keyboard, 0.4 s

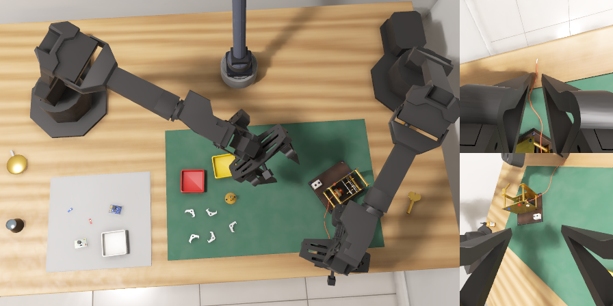R 119 923 219, 65 74 -16, -70 51 -49, 66. L 228 1050 26, 0 100 -1, -97 0 23, 14. Camera 1071, 0 96 27, 100 0 0

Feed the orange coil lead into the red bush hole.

L> f6
